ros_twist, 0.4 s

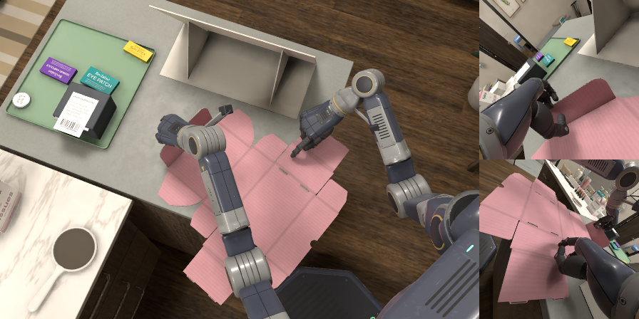R 469 -239 897, 3 14 -99, 21 97 14, 0, tips 33 78 94, 29 109 122, 6 40 64, -10 37 58, -22 37 54. L 696 35 934, 7 1 -100, -98 -18 -7, 18, tips 16 -23 106, 17 -69 108, 6 -43 74, -10 -40 66, -21 -39 60. Base. Camera 227 223 2096, 26 -22 -94, -64 -77 0

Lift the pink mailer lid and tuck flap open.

right_twist: {linear: {x: -0.028, y: -0.043, z: -0.001}, angular: {x: 0.00, y: 0.02, z: 0.08}}
right_gripper: {position: 0.000}
right_thumb: {thumb_x: 0.000, thumb_y: 0.000, thumb_z: 0.000}
right_index: {index_x: 0.000, index_y: 0.000, index_z: 0.000}
right_middle: {middle_x: 0.000, middle_y: 0.000, middle_z: 0.000}
right_ring: {ring_x: 0.000, ring_y: 0.000, ring_z: 0.000}
right_little: {little_x: 0.000, little_y: 0.000, little_z: 0.000}
left_twist: {linear: {x: -0.001, y: 0.000, z: -0.011}, angular: {x: 0.00, y: 0.00, z: 0.00}}
left_gripper: {position: 0.004}
left_thumb: {thumb_x: 0.002, thumb_y: -0.001, thumb_z: 0.000}
left_index: {index_x: 0.001, index_y: 0.001, index_z: 0.000}
left_middle: {middle_x: 0.000, middle_y: 0.000, middle_z: -0.003}
left_ring: {ring_x: 0.000, ring_y: -0.001, ring_z: -0.002}
left_little: {little_x: -0.002, little_y: 0.000, little_z: 0.000}
cmd_vel: {linear: {x: 0.000, y: 0.000}, angular: {z: 0.000}}
